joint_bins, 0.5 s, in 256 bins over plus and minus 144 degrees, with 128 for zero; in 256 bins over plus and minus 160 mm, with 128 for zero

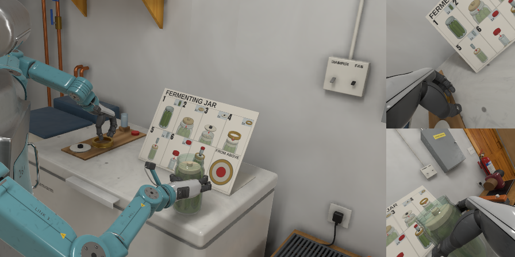R joints 51 16 -67 86 -18 -25 148, 586 98 105, 25 95 -20, 97 -25 0, 86, tips 15 -4 125, 21 97 125, 4 98 126. L joints 80 106 -88 136 44 -69 85, 348 485 99, 0 0 -100, -73 -68 0, 30, tips 15 -24 124, 21 -69 125, 5 -70 126. Torso joints 298. Base. Camera 318 -948 667, 23 91 -35, 97 -23 7

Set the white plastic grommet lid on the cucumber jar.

128 128 128 128 128 128 128 190 128 128 128 128 128 128 128 128 128 126 145 121 128 126 144 121 80 128 128 128 128 128 128 128 128 128 128 128 128 128
